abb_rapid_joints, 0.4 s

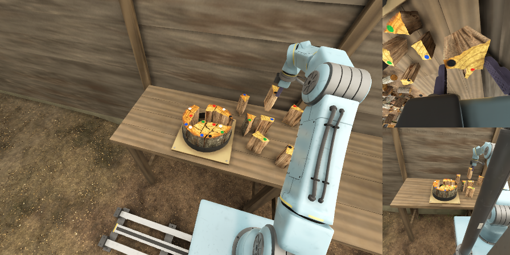R joints 5 50 6 61 -28 82 -102, 713 -31 224, 0 0 -100, 98 -19 0, 65. Torso joints 532. Base. Camera 12 205 733, 59 17 -79, 27 -96 0
MoveAbsJ [5.3,50.2,5.7,60.6,-28.3,81.9,-102.4], vmax, fine, tool0;
g_MoveTo 65.2;
Set_torso [532.2];
Set_base [0.0,0.0,0.0];

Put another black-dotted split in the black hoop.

MoveAbsJ [-2.4,39.5,5.9,74.6,-26.3,77.7,-89.3], vmax, fine, tool0;
g_MoveTo 55.3;
Set_base [0.0,0.1,0.0];
